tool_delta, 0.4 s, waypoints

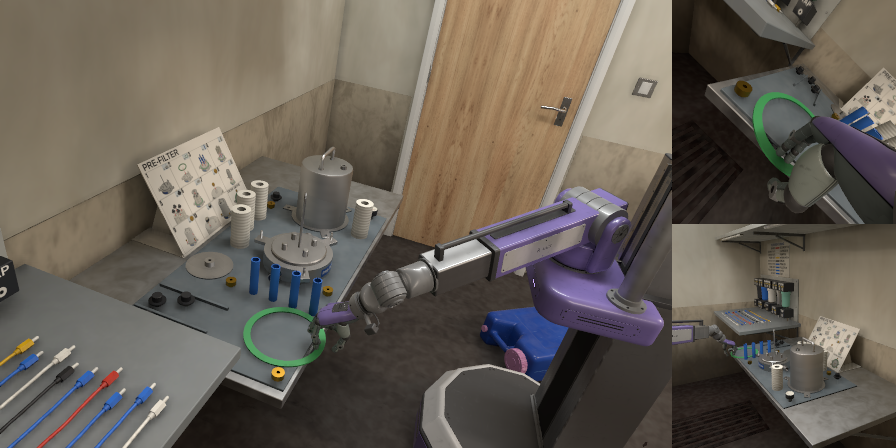R 93 831 872, -2 100 1, -98 -2 22, 30, tips 15 25 122, 24 70 123, 6 70 123, -9 31 78, -18 32 70. Base. Camera 1555, 7 49 87, 99 -14 0

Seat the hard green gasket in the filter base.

R495497504455500501501t500500500i500500500m501501500r500500499l500500501 B500500500
